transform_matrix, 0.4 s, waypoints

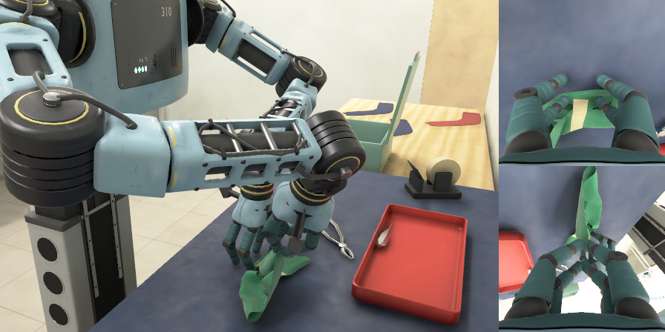R 418 -92 127, -36 39 -85, -93 -27 27, 0, tips 21 -3 131, 19 8 134, -19 5 132, -19 -4 132. L 320 2 16, -4 2 -100, 33 94 0, 40, tips 18 28 131, 19 -28 131, -19 -28 131, -19 28 131. Base. Camera 623 -688 485, -39 85 -35, 91 42 1
right matrix: 0.122 -0.925 -0.360 0.418 -0.883 -0.266 0.386 -0.092 -0.453 0.271 -0.850 0.127; gripper: 0.000; thumb: 0.021 -0.003 0.131; index: 0.019 0.008 0.134; middle: -0.019 0.005 0.132; ring: -0.019 -0.004 0.132
left matrix: -0.944 0.327 -0.043 0.320 0.327 0.945 0.016 0.002 0.046 0.001 -0.999 0.016; gripper: 0.040; thumb: 0.018 0.028 0.131; index: 0.019 -0.028 0.131; middle: -0.019 -0.028 0.131; ring: -0.019 0.028 0.131
base: 0.000 0.000 0.000

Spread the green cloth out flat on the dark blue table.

right matrix: 0.170 -0.919 -0.355 0.407 -0.872 -0.308 0.380 -0.092 -0.459 0.244 -0.854 0.154; thumb: 0.019 0.030 0.106; index: 0.019 -0.042 0.086; middle: -0.019 -0.039 0.089; ring: -0.019 0.041 0.088
left matrix: -0.943 0.328 -0.050 0.320 0.328 0.945 0.017 0.002 0.052 0.000 -0.999 0.012; middle: -0.019 -0.029 0.131
